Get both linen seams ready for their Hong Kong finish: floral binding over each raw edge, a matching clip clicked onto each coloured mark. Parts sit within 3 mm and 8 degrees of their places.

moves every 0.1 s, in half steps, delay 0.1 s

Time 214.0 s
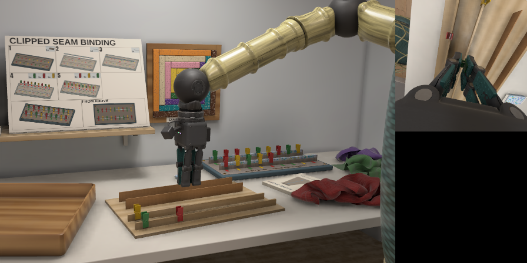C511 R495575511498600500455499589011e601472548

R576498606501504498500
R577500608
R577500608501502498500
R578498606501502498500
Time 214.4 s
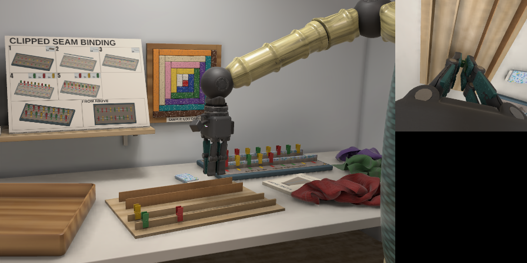C511 R512575535499600500457500590011e621472557

R576498606501504498500
R576498606
R576498606502502501500
R577498608502504501500
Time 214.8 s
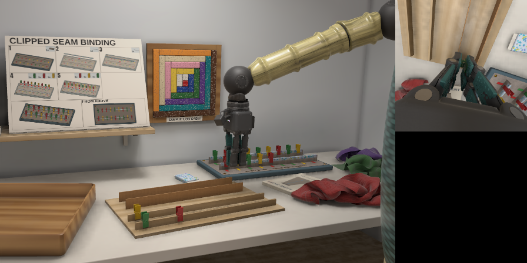C511 R529575558499600500459500591011e641474562

R577498608
R576498606501502498500
R576498606501502498500
R576498606
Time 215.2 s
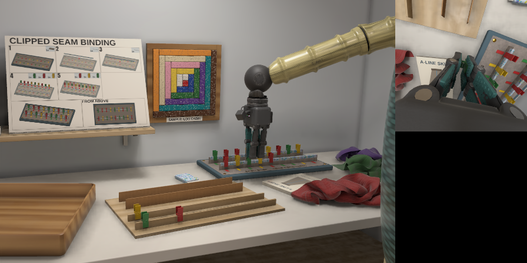C511 R545575581499600500461499592011e657476564

R576498606503502499500
R576498608503504499500
R574500605
R568504593
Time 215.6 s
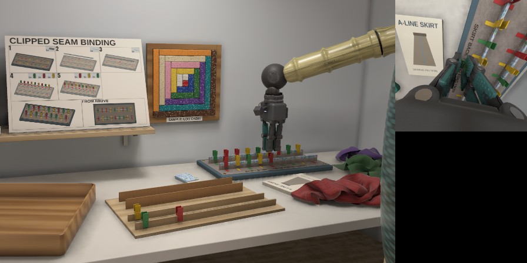C511 R564574608500600500463500593011e671480564

R556512578
R537518553
R520520530
R505514510
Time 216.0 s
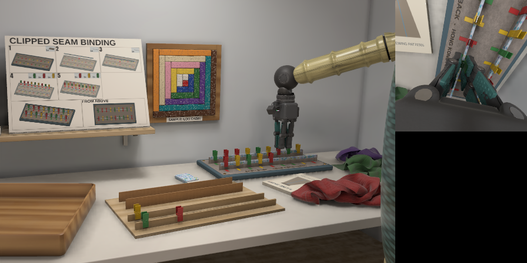C511 R575576622500600500463500593011e674484564

hold
hold
hold
hold
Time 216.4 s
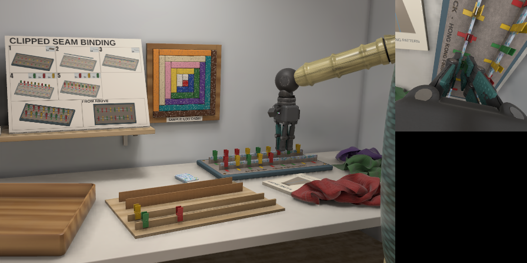C511 R575578623500600501463499593011e674484565

hold
hold
R496498499
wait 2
R501500498
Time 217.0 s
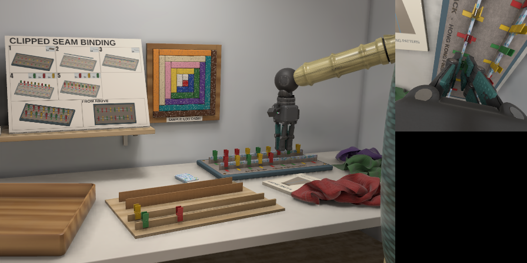C511 R575578623500600501463499593011e674484565

hold
R501506498
R501516498
R501524498
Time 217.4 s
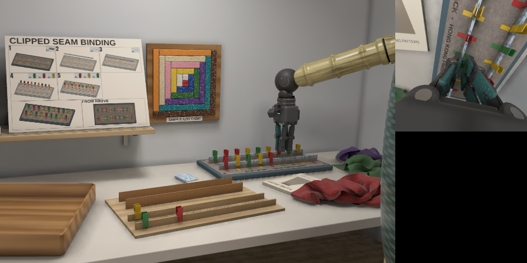C511 R575579623500600501463499593011e674485565

R500526500
R500522500
R501518498
R501516498
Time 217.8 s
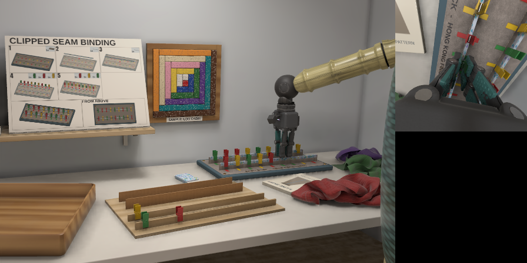C511 R575585623500600501463499593011e673487565

R501518498
R498518499
R498518499
R498514499
